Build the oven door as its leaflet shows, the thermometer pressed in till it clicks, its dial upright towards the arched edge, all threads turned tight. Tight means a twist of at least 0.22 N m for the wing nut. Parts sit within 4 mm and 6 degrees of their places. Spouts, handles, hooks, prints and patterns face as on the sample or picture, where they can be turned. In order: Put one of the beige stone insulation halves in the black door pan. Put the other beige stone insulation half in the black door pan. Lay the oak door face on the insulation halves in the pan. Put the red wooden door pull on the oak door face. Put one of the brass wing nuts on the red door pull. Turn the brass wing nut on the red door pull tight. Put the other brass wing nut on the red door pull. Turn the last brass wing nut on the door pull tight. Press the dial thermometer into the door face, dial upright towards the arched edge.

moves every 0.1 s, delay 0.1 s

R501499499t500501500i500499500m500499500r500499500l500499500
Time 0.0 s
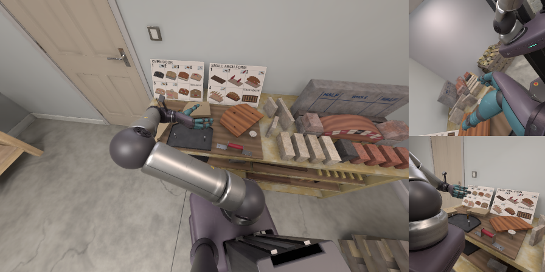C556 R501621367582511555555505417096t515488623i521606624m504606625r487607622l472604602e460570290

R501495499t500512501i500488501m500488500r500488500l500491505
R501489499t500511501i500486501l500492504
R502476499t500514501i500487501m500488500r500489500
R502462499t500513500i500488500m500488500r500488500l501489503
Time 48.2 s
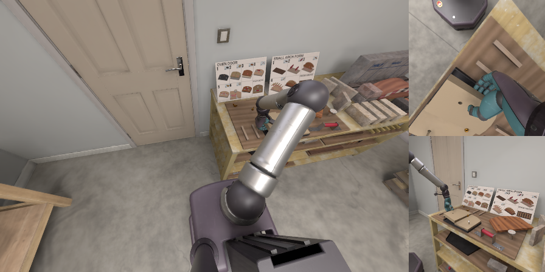C556 R609680393579559517443581487040t515520624i521574625m504575626r488575621l473576609e578566327

R502493484495501525500e538514473
R503494486495501524500i500500501m500501500
R503497488496500522500i500501500
R503500491497500518500
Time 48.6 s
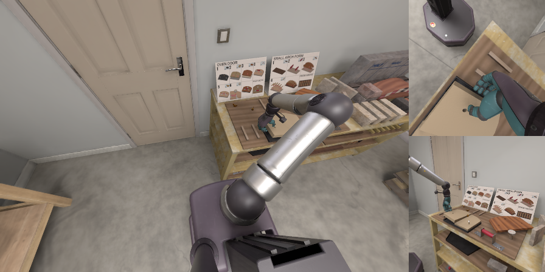C556 R609678388561578512423562484038t515520624i521573625m504572625r488574621l473576609e590570318

R502506494498500513500
R501511497
R500514499499500504500
R500515499
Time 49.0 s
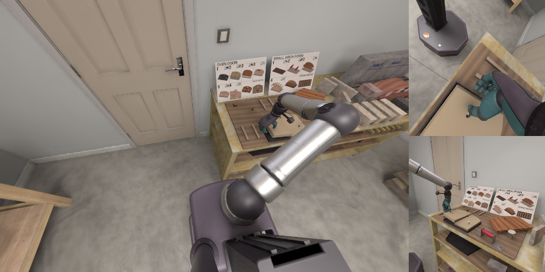C556 R609680386547588510414548482039t515520624i521573625m504574625r488574621l473576609e596575315

R501516499499500502500t500501500
R501516500
R500516500500500502500
R500515500500500502500
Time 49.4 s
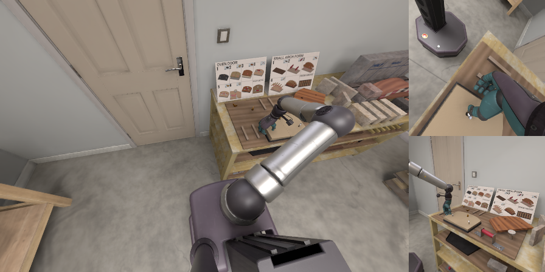C556 R609685386545589509413546482038t515520624i521573625m504574625r488574621l473576609e597579317

R500512500
R500509499
R500505500
hold
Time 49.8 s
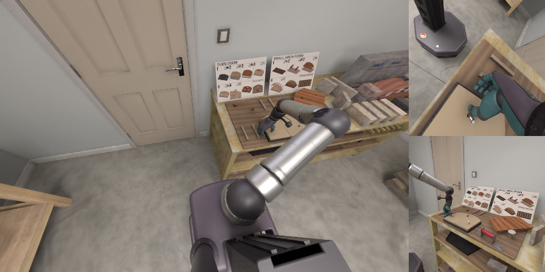C556 R610690386543590509412544482038t515520624i521573625m504574625r488574621l473576609e598583318

hold
hold
R499494499
R500485499t499500500
R500469499
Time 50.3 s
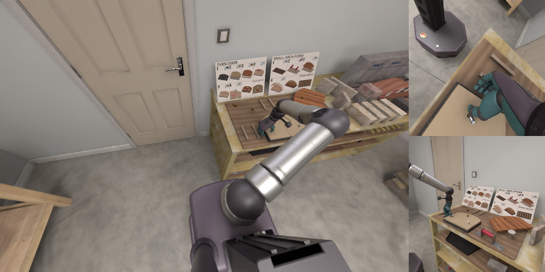C556 R610690386543590509412544482038t515520624i521573625m504574625r488574621l473576609e598583318

R500455499
R499444499
R499439498
R499436498e492471485
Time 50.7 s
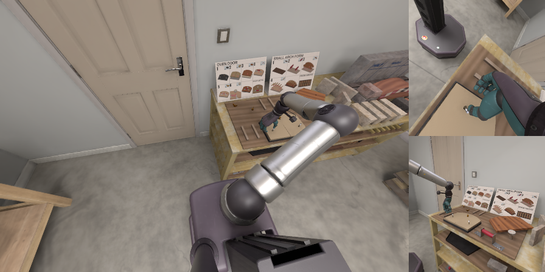C556 R610676386543590509412544482038t515520624i521573625m504574625r488574621l473576609e597576315

R499437498
R499446499
R499458499
R499474499
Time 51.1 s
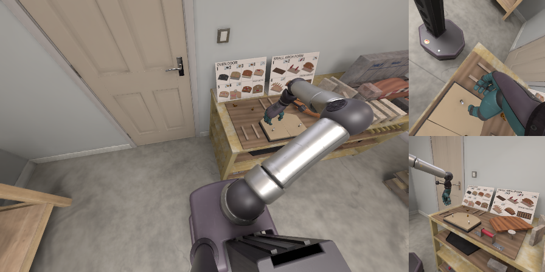C556 R610658386543590509412544482038t515520624i521573625m504574625r488574621l473576609e594567311

R500486499
hold
hold
hold
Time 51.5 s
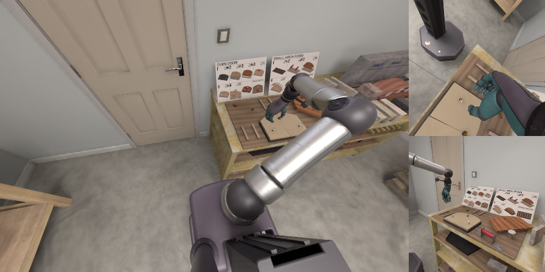C556 R610653386543590509412544482038t515520624i521573625m504574625r488574621l473576609e593565310

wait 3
R499498498
hold
hold
R499499499
hold
hold
B500498500
B501495500
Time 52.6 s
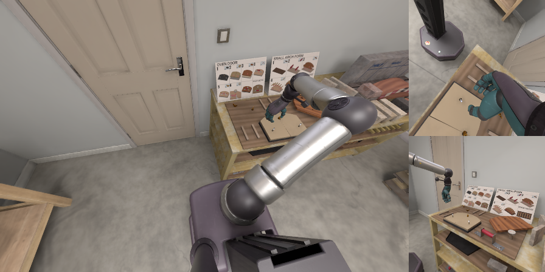C556 R610653386543590509412544482038t515520624i521573625m504574625r488574621l473576609e592565310

B501489500
B502483500
B502477500
B503471500
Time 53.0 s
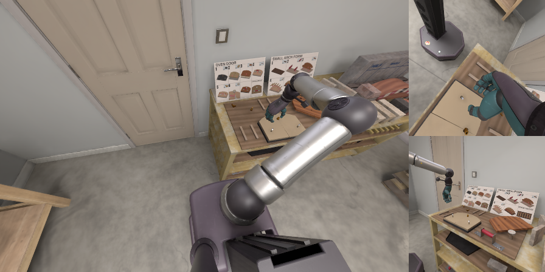C556 R610653386543590509412544482038t515520624i521573625m504574625r488574621l473576609e593564310

B503465500
B504460500
B504456500
B504452500
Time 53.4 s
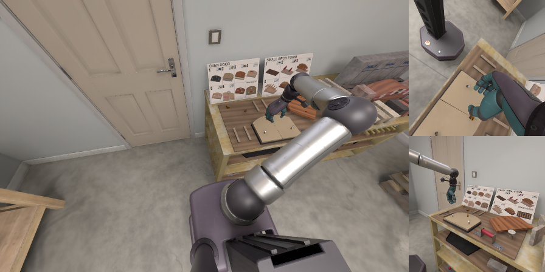C556 R610653386543590509412544482038t515520624i521573625m504574625r488574621l473576609e593564310

B505447500
B506443500
B506439500
B506435500
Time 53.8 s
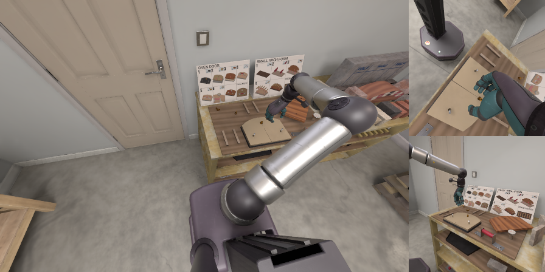C556 R610653386543590509412544482038t515520624i521573625m504574625r488574621l473576609e593564310

B506432500
B506430500
B507428500
B507427500
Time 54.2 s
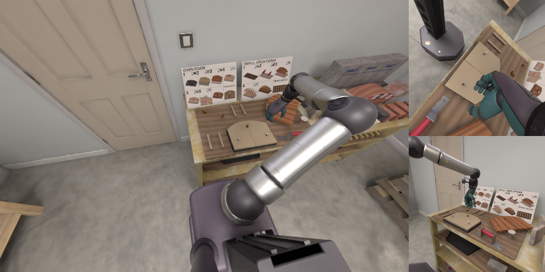C556 R610653386543590509412544482038t515520624i521573625m504574625r488574621l473576609e593565310

B507426500
B507425500
B507424500
B507424500
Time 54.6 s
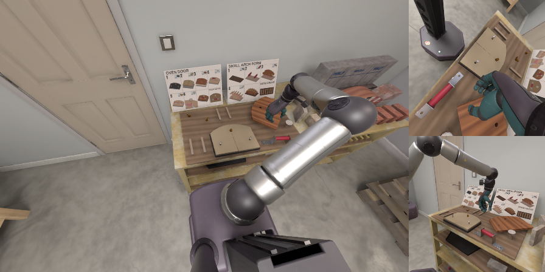C556 R610653386543590509412544482038t515520624i521573625m504574625r488574621l473576609e593564310

B507425500
B508427500
B507429500
B507430501
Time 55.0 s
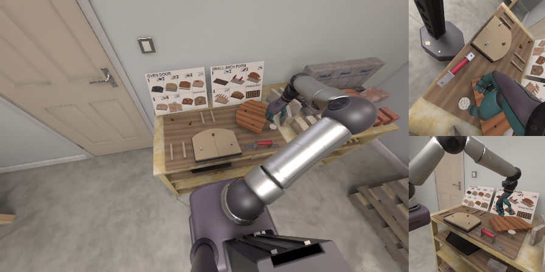C556 R610653386543590509412544482038t515520624i521573625m504574625r488574621l473576609e592565310

B506433501
B506436500
B505439499
B505442500
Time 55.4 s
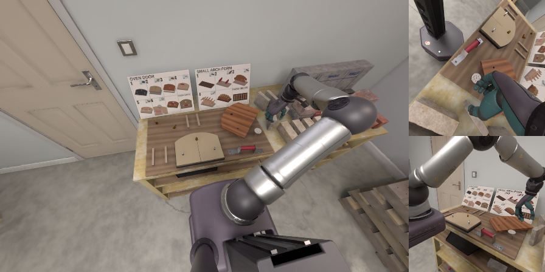C556 R609653386543590509412544482038t515520624i521573625m504574625r488574621l473576609e592564310

B505447500
B505452500
B504456500
B504461500
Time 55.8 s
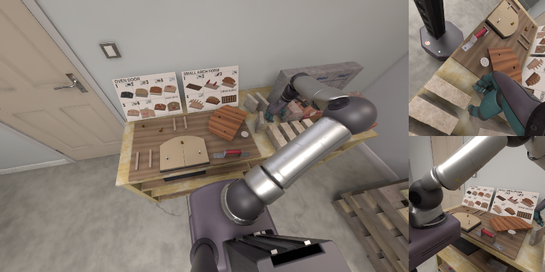C556 R609653386543590509412544482038t515520624i521573625m504574625r488574621l473576609e592564310

B503466500
B503472500
B502478500
B502484500
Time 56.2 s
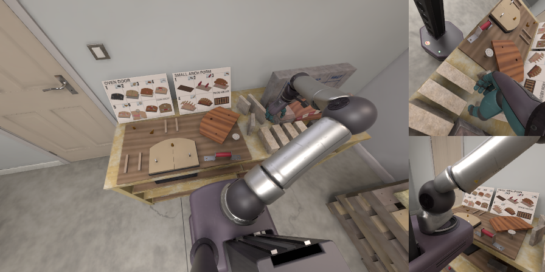C556 R609653386543590509412544482038t515520624i521573625m504574625r488574621l473576609e592564310

B501489500
hold
hold
hold
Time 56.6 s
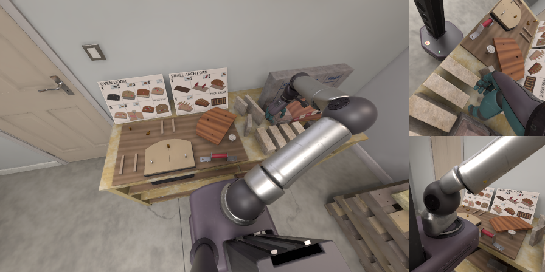C556 R609653386543590509412544482038t515520624i521573625m504574625r488574621l473576609e592564309

hold
hold
hold
R497499501
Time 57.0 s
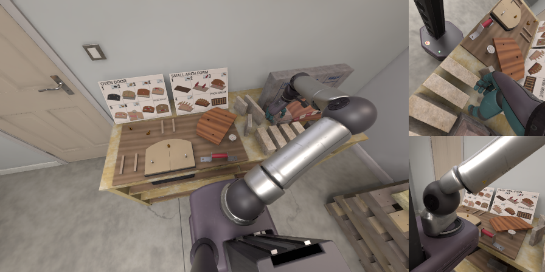C556 R610653386543590509412544482038t515520624i521573625m504574625r488574621l473576609e593565310

R490499506501502500500
R479499514502505500500e497502507
R465499524504508501500e496504510
R449498533505511501500e494506514
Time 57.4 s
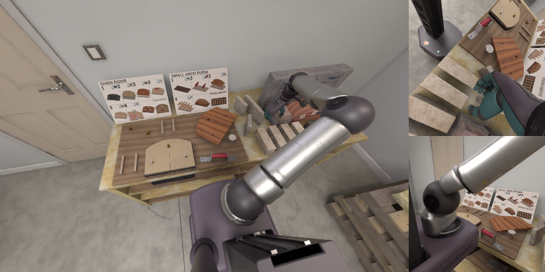C556 R607653388543590508412544484038t515520624i521573625m504574625r488574621l473576609e592565311

R434497540506515503500e491507519
R418495545507518505500e488508523
R404492547508520508500e486509525
R393488546508521510500e484510527
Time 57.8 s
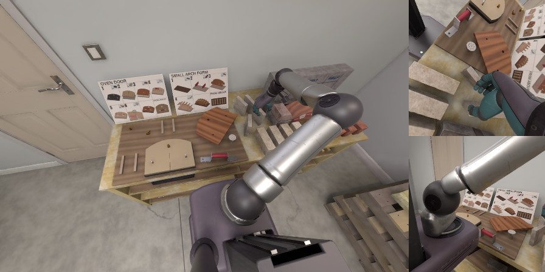C556 R589652400542590507409542499038t515520624i521573625m504574625r488574621l473576609e589567316

R384484542507522513500e482511527
R379481536506523516500e481512528
R379478528504522519500e481512526
R383476520503521520500e481511524
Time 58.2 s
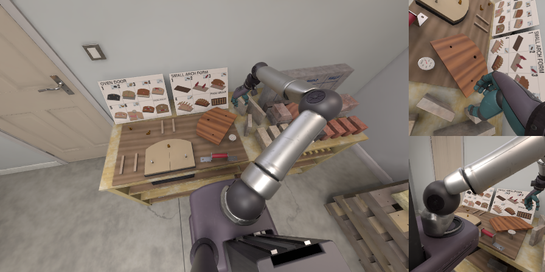C556 R555649414532594505408530524038t515520624i521573625m504574625r488574621l473576609e584570325

R392475513501518520500e481510522
R404475507500516519500e483509519
R420477503499513517500e485508516
R439481500498510514500e489507512
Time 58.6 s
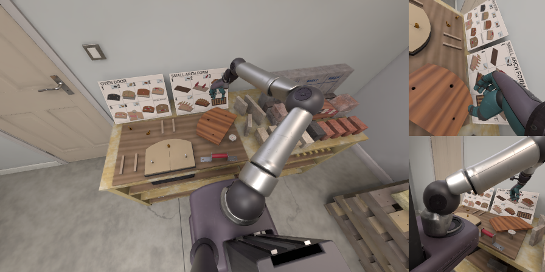C556 R519641420513599502411511544038t515520624i521573625m504574625r488574621l473576609e578573332

R460487499499506510500e492505508
R478492499e496504505
hold
R497498499500501501500
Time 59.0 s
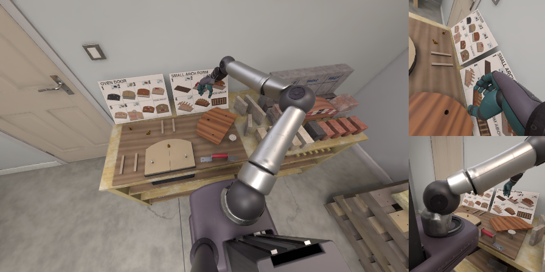C556 R502637420501600500414501551038t515520624i521573625m504574625r488574621l473576609e575574335

hold
hold
hold
R501506499t500495500i500505500m500505500r500505500l500505500
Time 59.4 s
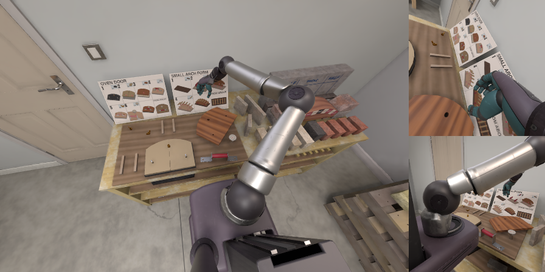C556 R502636420500600500414500552038t515520624i521573625m504574625r488574621l473576609e575574335

R501514499t500491500i500509500m500509500r500510500l500509500
R501529499
R500541498
R500550498
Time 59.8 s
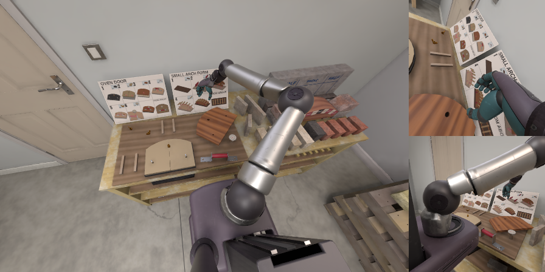C556 R502642420500600500414500552055t515512624i521582625m504582625r488583621l473584609e575576336

R500554498
R501557499e503529511
R500557498e502531512
R500557499e501532512
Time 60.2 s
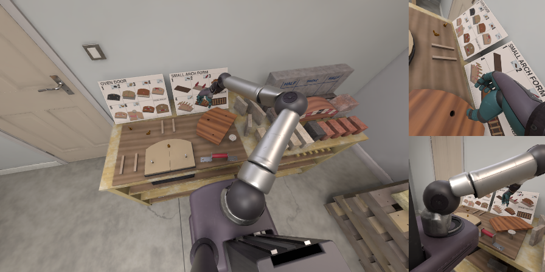C556 R502659420500600500414500552056t515511624i521582625m504582625r488583621l473585609e576583338

R500553499e499530511
R500544499e499524508
R500531499e499519506
R500518498
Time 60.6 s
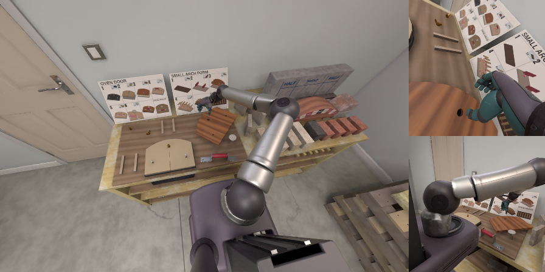C556 R502675420500600500414500552056t515511624i521582625m504582625r488583621l473585609e577592342

R500510499
hold
hold
hold
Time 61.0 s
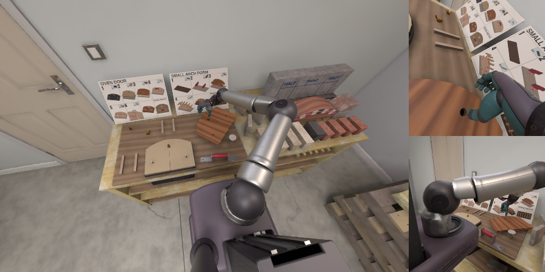C556 R502679420500600500414500552056t515511624i521582625m504582625r488583621l473585609e577595342

hold
R500501499
R500503499
R500508499
R500512499
R500515498
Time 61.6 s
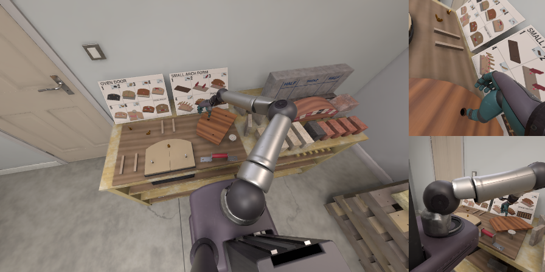C556 R502680420500600500414500552056t515511624i521582625m504582625r488583621l473585609e577596343

R500516499
R500516499
R500515499500499499500
R500513499
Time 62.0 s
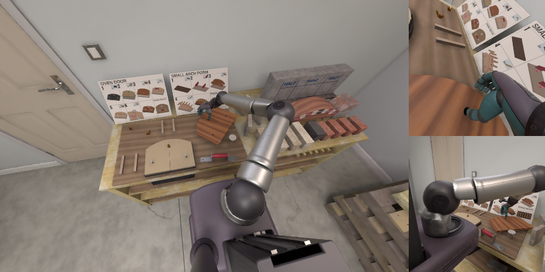C556 R502685420500600500414500552056t515511624i521582625m504582625r488583621l473585609e576598343

R500509499
R501506499500500500500t500498500
hold
Rt500497500
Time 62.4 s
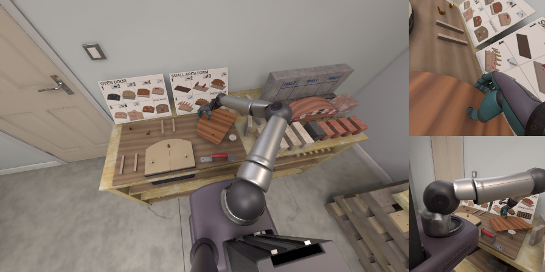C556 R502689420501600500414501551055t515513624i521582625m504583625r488583621l473585609e576600344

Rt500505500i500495500m500495500r500495500l500495500
Rt500505500
Ri500495500m500495500r500495500
Rt500499500i500495500m500495500r500495500l499496500
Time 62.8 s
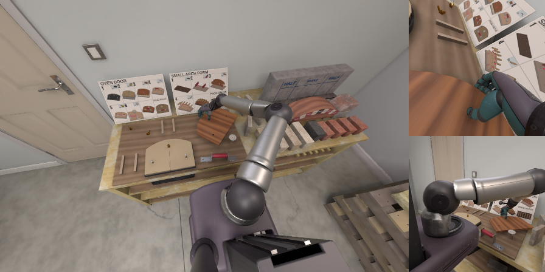C556 R502689420501600500414501551049t515514624i521579625m504579625r488580621l473581609e576601344

Rt500500499i500500501m500499500r500494500l499495500
Rt501514498i500494499m500497499
Rt502528494i500488498m500495498
Rt503537490i499482496m500491498r500496499
Rt503535490r500495499
Rt503536490i499480496m500489498l500497500
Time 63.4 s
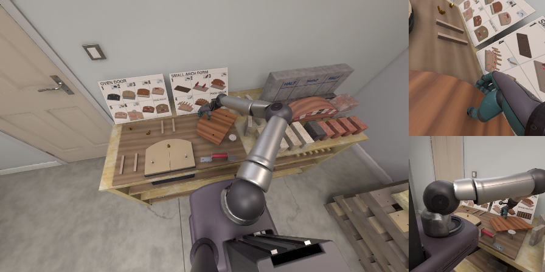C556 R502689420500600500414501551045t515517624i521577625m504577625r487575621l472575609e576601344

hold
Rm501489497
Rt503536489
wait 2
R499499499500499500500
R498499498500497500500
R497499497500493500500
R495499495500490500500
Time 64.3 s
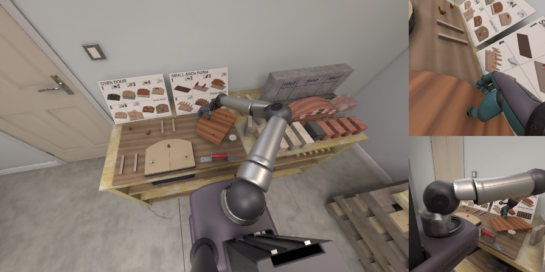C556 R502689420501600500413501550044t515517624i521576625m504576625r487575621l472572609e576601344

R494499494500487500500
R494499494500486500500
R494499493500485501500
R493499493500484501500t498536489r501496499
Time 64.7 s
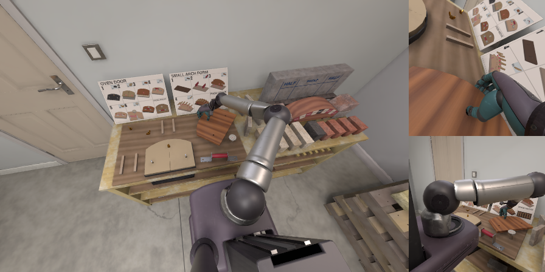C556 R500689418501600500408501539044t518517624i520577625m504576625r487574621l472572609e576604345

R493499492500484500500
R491499491500484500500
R490499489501484500500t495535489i501479495
R489499488501484500500
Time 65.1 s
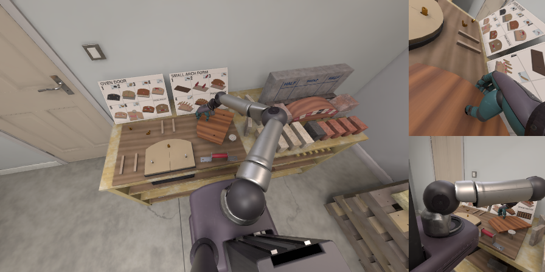C556 R498689416501600499403501524044t520518624i519577626m504575625r488572621l472572609e575608346

R490499487500485500500
R491499488500485500500t493535489r500497500
R492499490500488500500e495511503
R494499492500490500500e496509502
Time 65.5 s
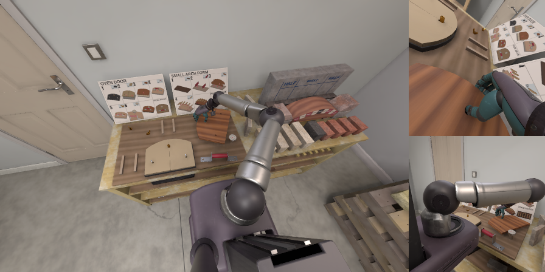C556 R495689413501600500400501509044t520517624i520577626m504575625r488572621l472572609e573610347

Rt492535489
Rt494527493i501484497m501493498
Rt497509499i500495500m500497500r500499500
R500498499t500499500i500501500m500501500r500501500l500501500
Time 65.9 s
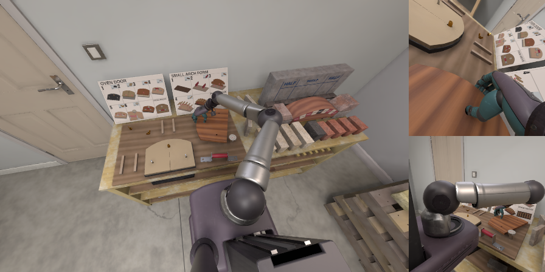C556 R494689411501600500400501501044t519517624i520577626m504576625r488573621l472572609e572612347

R500498499t500497500i500503500m500503500r500503500l500504500
R500497499t500496500i500505500m500505500r500505500l500506500
R500495499t498493500i500508500m500508500r500509500l500512500
R500493499t496494500i500504500m500504500
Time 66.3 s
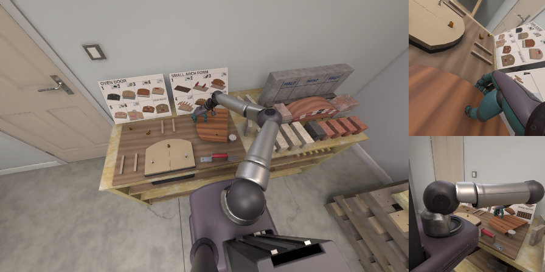C556 R494688411501600500400501500051t519514625i520580626m504579625r488576621l472576609e572612347

R500489499t495495500i501500500r500505500
R501484499t494496499
R501479499t495497499
R501478499t496498499
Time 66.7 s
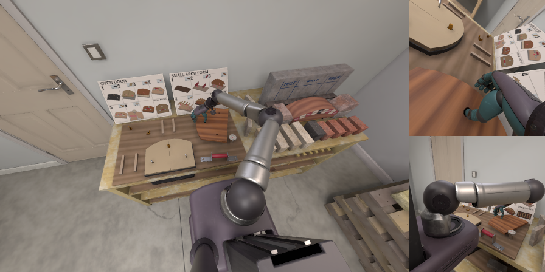C556 R493686411501600500400501500059t516509625i521584626m504583625r487583621l472586609e572610347

R500481499t500502500
R500486500t502503501
R500492499
R500496499
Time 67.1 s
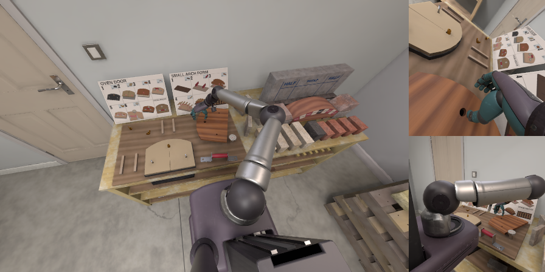C556 R494680411501600500400501500059t513509624i521583626m504583625r487583621l472586609e573606347

hold
hold
hold
R500484499
R500472499
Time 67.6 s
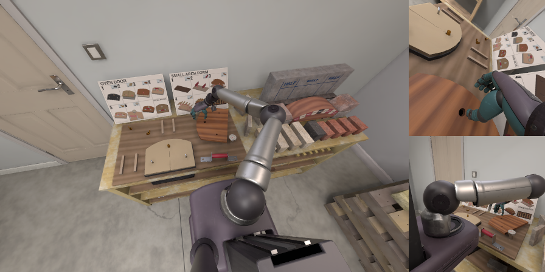C556 R494679411501600500400501500058t515511625i521583626m504583625r487583621l472586609e573606346

R500472499
R500482499
hold
hold
